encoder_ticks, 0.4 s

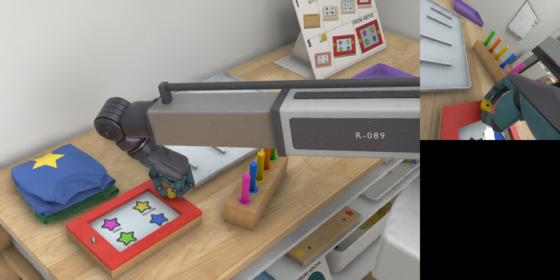R joints -24 76 225 -15 -110 156, 609 191 52, 0 -1 -100, -67 -74 0, 20, tips 13 30 122, 24 65 123, 6 64 122, -8 28 64, -17 31 57. Torso joints 682. Base. Camera -114 811 842, 58 -59 -56, -70 -72 3
1769,2913,225,1878,794,3824,20,13,30,122,24,65,123,6,64,122,-8,28,64,-17,31,57,682,0,0,2048

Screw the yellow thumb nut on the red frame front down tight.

1787,2915,235,1938,767,3919,5,16,41,118,23,61,122,6,62,121,-8,28,63,-17,31,57,682,0,0,2048
